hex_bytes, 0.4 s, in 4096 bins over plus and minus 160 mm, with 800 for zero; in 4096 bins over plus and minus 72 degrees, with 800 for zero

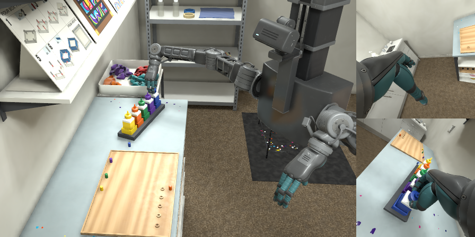R -144 970 1820, -1 100 -1, -34 -1 -94, 27, tips 15 25 124, 24 66 125, 6 67 124, -10 43 56. L 321 724 749, -1 100 0, 81 1 58, 96, tips 15 12 123, 21 -106 124, 4 -106 125, -13 -107 122. Base. Camera 1103, 0 54 84, 100 0 0

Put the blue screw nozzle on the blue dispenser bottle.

8067FE7FC7F77FACC8E02810806804800800800800800800800800800800800800800800800000800800800800800800800800800800800800800800800
